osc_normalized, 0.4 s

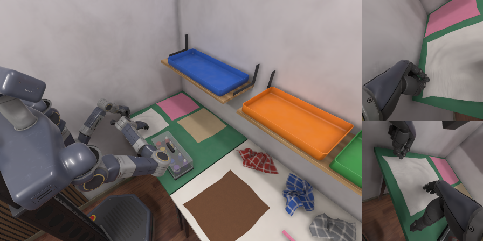R 448 91 39, 0 0 -100, 91 41 0, 96, tips 14 -12 122, 22 106 124, 4 107 125, -13 106 121, -28 103 103. L 488 278 38, 0 0 -100, -95 -31 0, 0, tips 15 -49 120, 27 -51 126, 3 -47 123, -10 -41 61, -21 -40 55. Base. Camera 71 -682 915, 51 51 -69, 66 -74 -6

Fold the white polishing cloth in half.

[0.006, 0.006, -0.004, -0.001, 0.000, 0.014, -0.70, 0.002, 0.070, 0.014, -0.010, -0.065, 0.013, -0.001, -0.085, 0.000, 0.001, -0.079, 0.001, 0.001, -0.062, 0.033, 0.000, 0.000, 0.000, 0.000, 0.000, 0.000, 1.00, 0.000, 0.000, 0.000, -0.002, 0.000, 0.006, 0.000, 0.000, 0.000, 0.000, 0.000, 0.000, 0.000, 0.000, 0.000, 0.000, 0.000, 0.000]
